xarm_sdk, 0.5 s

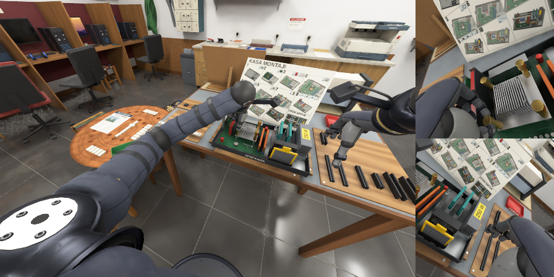R 499 -151 996, 0 0 -100, 100 0 0, 96, tips 15 -12 123, 21 106 124, 4 106 125, -13 107 122, -28 104 102. L 615 126 891, 0 0 -100, -96 -27 0, 2, tips 14 -34 124, 17 -59 124, 7 -44 73, -9 -40 65, -21 -40 59. Base. Camera 125 36 1262, 66 32 -68, 44 -90 0
right.set_servo_cartesian([499.2, -151.0, 995.9, -180.0, 0.0, 90.0])
right.set_gripper_position(850)
right.move_thumb(15.0, -12.0, 123.1)
right.move_index(21.1, 105.6, 124.2)
right.move_middle(4.0, 106.3, 125.3)
right.move_ring(-12.5, 106.7, 121.6)
right.move_little(-28.1, 104.4, 102.2)
left.set_servo_cartesian([614.9, 125.7, 890.9, 179.9, -0.1, -74.1])
left.set_gripper_position(17)
left.move_thumb(14.3, -34.5, 124.1)
left.move_index(16.7, -59.1, 123.9)
left.move_middle(6.5, -43.7, 72.8)
left.move_ring(-9.4, -40.2, 64.7)
left.move_little(-21.4, -39.6, 58.5)
base.move(0.0, 0.0, 0.0)

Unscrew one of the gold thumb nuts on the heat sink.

right.set_servo_cartesian([499.2, -151.1, 995.9, -180.0, 0.0, 90.0])
right.move_thumb(14.9, -12.0, 123.1)
left.set_servo_cartesian([614.7, 125.4, 890.5, 179.9, -0.1, -74.1])
left.set_gripper_position(73)
left.move_thumb(16.4, -30.4, 123.1)
left.move_index(15.0, -65.4, 124.0)
left.move_middle(6.5, -43.7, 72.4)
left.move_ring(-9.4, -40.2, 64.0)
left.move_little(-21.1, -39.6, 58.1)
